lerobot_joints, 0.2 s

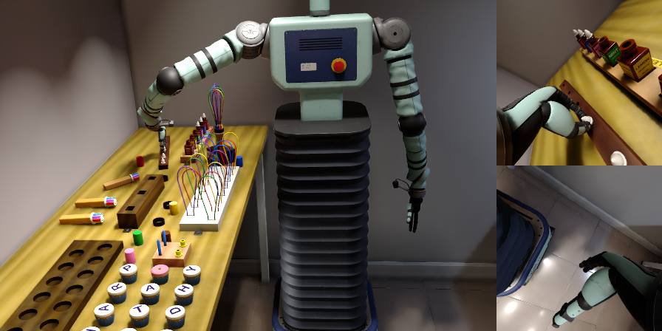R joints -12 13 0 46 34 -52 18, 55 -335 555, -67 24 -70, 64 -27 -71, 81, tips 13 -10 103, 18 89 104, 3 90 105. L joints -45 60 15 84 117 -33 -43, 161 631 860, 0 -1 -100, -100 -8 0, 1, tips 13 -28 104, 14 -48 105, 5 -37 58. Torso joints 367. Base. Camera -1852 30 1588, 92 12 -37, 10 -99 -6
{"right_j1.pos": -11.7, "right_j2.pos": 12.7, "right_j3.pos": -0.1, "right_j4.pos": 46.5, "right_j5.pos": 34.3, "right_j6.pos": -51.7, "right_j7.pos": 17.5, "right_grip.pos": 100, "right_thumb_x.pos": 12.6, "right_thumb_y.pos": -10.4, "right_thumb_z.pos": 103.3, "right_index_x.pos": 17.8, "right_index_y.pos": 89.0, "right_index_z.pos": 104.3, "right_middle_x.pos": 3.4, "right_middle_y.pos": 89.7, "right_middle_z.pos": 105.3, "left_j1.pos": -44.5, "left_j2.pos": 60.2, "left_j3.pos": 14.7, "left_j4.pos": 83.6, "left_j5.pos": 116.5, "left_j6.pos": -32.9, "left_j7.pos": -42.6, "left_grip.pos": 2, "left_thumb_x.pos": 12.7, "left_thumb_y.pos": -28.4, "left_thumb_z.pos": 104.1, "left_index_x.pos": 14.0, "left_index_y.pos": -48.0, "left_index_z.pos": 104.9, "left_middle_x.pos": 5.2, "left_middle_y.pos": -37.0, "left_middle_z.pos": 57.9, "t1.pos": 367.4, "forward.pos": 0.0, "left.pos": 0.0, "turn_left.pos": 0.0}

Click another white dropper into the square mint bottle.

{"right_j1.pos": -11.7, "right_j2.pos": 12.7, "right_j3.pos": -0.1, "right_j4.pos": 46.4, "right_j5.pos": 34.3, "right_j6.pos": -51.7, "right_j7.pos": 17.5, "right_grip.pos": 100, "right_thumb_x.pos": 12.6, "right_thumb_y.pos": -10.3, "right_thumb_z.pos": 103.3, "right_index_x.pos": 17.8, "right_index_y.pos": 89.0, "right_index_z.pos": 104.3, "right_middle_x.pos": 3.4, "right_middle_y.pos": 89.6, "right_middle_z.pos": 105.3, "left_j1.pos": -47.6, "left_j2.pos": 61.9, "left_j3.pos": 18.4, "left_j4.pos": 86.5, "left_j5.pos": 118.8, "left_j6.pos": -36.5, "left_j7.pos": -43.5, "left_grip.pos": 0, "left_thumb_x.pos": 13.7, "left_thumb_y.pos": -39.5, "left_thumb_z.pos": 101.0, "left_index_x.pos": 15.5, "left_index_y.pos": -37.5, "left_index_z.pos": 101.1, "left_middle_x.pos": 5.2, "left_middle_y.pos": -37.0, "left_middle_z.pos": 54.9, "t1.pos": 367.5, "forward.pos": 0.0, "left.pos": 0.0, "turn_left.pos": 0.0}
